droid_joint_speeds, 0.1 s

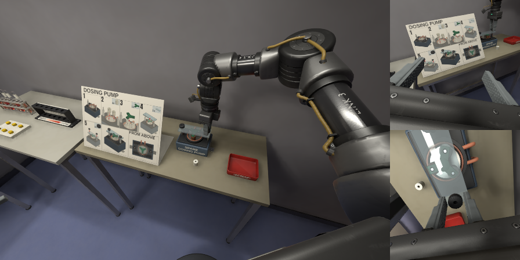R joints 105 19 -116 82 -71 17 -80, 594 -193 992, 0 0 -100, 80 -60 0, 32. L joints 12 101 -58 106 33 40 -119, 446 468 1083, 63 -76 -15, -76 -56 -34, 110. Torso joints 768. Head -14 44. Camera 130 -20 1468, 70 -17 -70, -24 -97 0

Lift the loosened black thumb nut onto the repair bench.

[0.05, -0.01, -0.08, 0.04, 0.08, 0.04, 2.12, 0.71, 0.00, 0.01, 0.00, 0.01, 0.01, 0.00, 0.00, 0.00, -0.002, 0.00, 0.00]
